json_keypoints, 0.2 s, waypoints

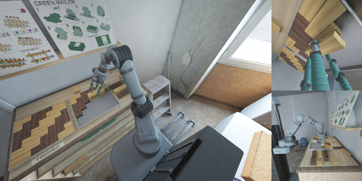R 604 83 91, 9 55 -83, -11 -83 -55, 52. Base. Camera 2 121 658, 52 -41 -75, -62 -79 0
{"arm": {"points": [593.3, 17.4, 190.6, 607.9, 112.9, 110.7, 600.2, 53.0, 70.6]}, "base": [0.0, 0.0, 0.000]}

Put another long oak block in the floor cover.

{"arm": {"points": [574.6, 50.4, 185.0, 579.9, 143.1, 102.8, 577.8, 91.4, 68.0]}, "base": [0.0, -0.2, 0.000]}
